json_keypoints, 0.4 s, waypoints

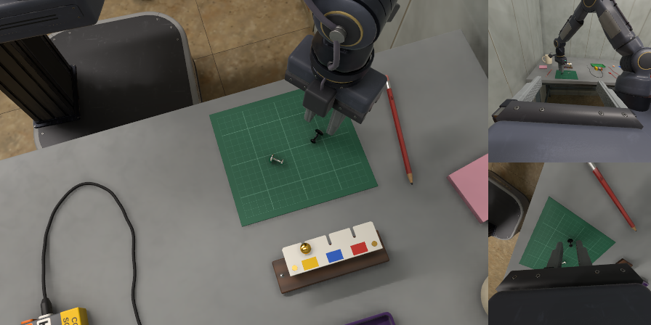R 440 -494 46, -7 -7 -99, 68 -73 1, 26. L 369 49 253, 2 -100 -7, -100 -2 0, 110. Camera 312 -756 652, 1 34 -94, 98 -19 -6
{"right": {"points": [448.7, -484.7, 165.0, 424.8, -477.0, 45.5, 456.1, -510.3, 45.8]}, "left": {"points": [367.2, 168.3, 262.0, 304.4, 47.4, 253.2, 434.4, 49.8, 253.8]}}

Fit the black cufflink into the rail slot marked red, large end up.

{"right": {"points": [452.5, -483.1, 135.9, 430.0, -476.8, 16.3, 458.6, -507.2, 16.6]}, "left": {"points": [367.1, 168.6, 261.9, 304.4, 47.7, 253.1, 434.4, 50.1, 253.8]}}
